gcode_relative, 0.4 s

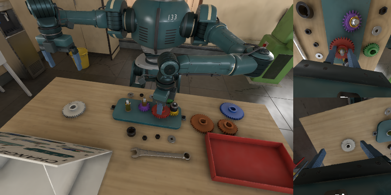R 366 -347 182, 0 0 -100, -1 100 0, 110. L 419 65 61, -1 0 -100, -97 23 0, 35. Base. Camera 822 56 502, -71 -10 -69, -16 99 3

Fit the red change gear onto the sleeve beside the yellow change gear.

T2 G91 G1 X0.3 Y-0.4 Z-9.0 A0.0 B0.0 C0.0 S25.1
